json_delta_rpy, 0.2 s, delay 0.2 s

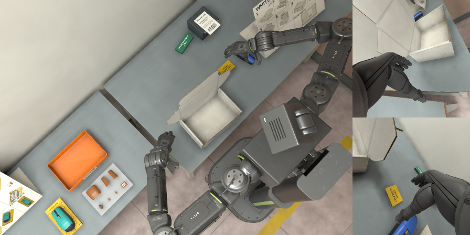R 451 -236 130, 0 0 -100, 87 50 0, 81, tips 12 -11 103, 18 89 104, 3 90 105, -10 90 102, -24 87 86. L 369 270 132, 0 0 -100, -50 86 0, 78, tips 13 6 105, 18 -85 105, 3 -85 105, -10 -85 103, -23 -84 88. Base. Camera 93 370 1540, 24 -14 -96, -69 -72 -7

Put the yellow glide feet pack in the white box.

{"right": {"position": {"x": -2.8, "y": 1.0, "z": 1.6}}, "left": {"position": {"x": -2.8, "y": 1.0, "z": 0.8}}, "base": {"forward": -0.8, "left": 0.4, "turn_left": 0.0}}
